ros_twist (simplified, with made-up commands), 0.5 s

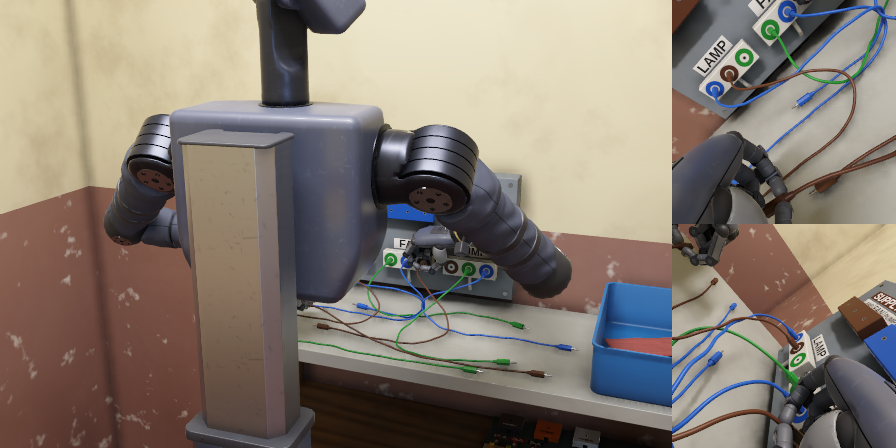R 605 -68 87, 27 31 -91, 5 94 34, 0, tips 18 39 106, 19 52 108, 7 45 63, -10 42 56, -22 42 51. L 399 126 49, 4 8 -100, -100 9 -3, 0, tips 18 -37 105, 19 -57 107, 7 -45 63, -10 -43 56, -22 -42 51. Base. Camera -971 -456 673, 90 34 -28, 35 -94 -2

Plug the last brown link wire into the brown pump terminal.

right_twist: {linear: {x: -0.025, y: -0.015, z: 0.036}, angular: {x: 0.00, y: 0.02, z: -0.09}}
right_gripper: {position: 0.011}
right_thumb: {thumb_x: -0.006, thumb_y: -0.067, thumb_z: 0.033}
right_index: {index_x: -0.013, index_y: 0.073, index_z: 0.034}
right_middle: {middle_x: 0.000, middle_y: -0.003, middle_z: 0.021}
right_ring: {ring_x: 0.001, ring_y: -0.003, ring_z: 0.013}
right_little: {little_x: 0.001, little_y: -0.004, little_z: 0.011}
left_twist: {linear: {x: 0.072, y: -0.063, z: 0.020}, angular: {x: -0.06, y: -0.09, z: -0.47}}
left_gripper: {position: 0.000}
left_thumb: {thumb_x: 0.000, thumb_y: 0.000, thumb_z: 0.000}
left_index: {index_x: 0.000, index_y: 0.000, index_z: 0.000}
left_middle: {middle_x: 0.000, middle_y: 0.000, middle_z: 0.000}
left_ring: {ring_x: 0.000, ring_y: 0.000, ring_z: 0.000}
left_little: {little_x: 0.000, little_y: 0.000, little_z: 0.000}
cmd_vel: {linear: {x: 0.000, y: 0.000}, angular: {z: 0.000}}
